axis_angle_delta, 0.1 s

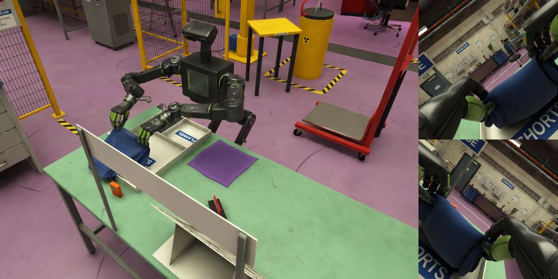R 600 -108 150, 52 12 -85, 83 18 53, 0, tips 20 45 122, 22 60 127, 4 57 126, -13 50 122, -28 52 109. L 600 75 145, 51 -11 -85, -83 19 -52, 0, tips 21 -46 121, 18 -63 127, 5 -57 126, -12 -51 122, -27 -52 109. Base. Camera 1264 1060 1055, -60 -51 -62, -64 77 -2

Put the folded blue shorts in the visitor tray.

right position: -1.9 0.0 -1.1; rotation: 0.83 -0.54 -0.15 0.3; thumb: 0.0 2.8 -1.6; index: -0.2 -2.5 -1.0; middle: 0.0 -1.2 -0.6; ring: 0.0 0.0 0.0; little: 0.0 0.0 0.0
left position: -1.9 0.0 -1.2; rotation: -0.65 -0.76 -0.05 0.4; thumb: -0.1 -2.4 -1.4; index: 0.2 2.6 -1.1; middle: 0.1 1.1 -0.5; ring: 0.0 0.0 0.0; little: 0.0 0.0 0.0
base: 0.0 0.0 0.0
